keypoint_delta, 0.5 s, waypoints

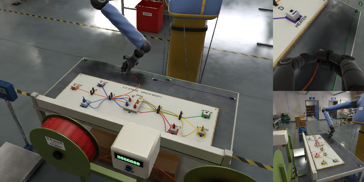R -112 1138 1581, -54 83 9, -4 -13 99, 1, tips 0 -14 159, 15 2 156, -15 17 161. Base. Camera 1184, 0 64 76, 100 0 0

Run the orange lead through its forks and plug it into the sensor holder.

R451453544528514499536521489t500508495i500501500m500486494 B500500500
